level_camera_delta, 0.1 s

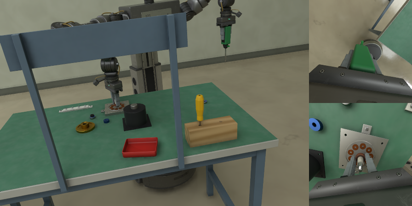R -259 536 1261, 0 100 0, -58 0 82, 29. L 404 321 1610, 0 100 0, -87 0 -50, 42. Base. Camera 575, -4 41 91, 99 10 0

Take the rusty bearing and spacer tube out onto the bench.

R500494501500443500490 L500499501500500500488
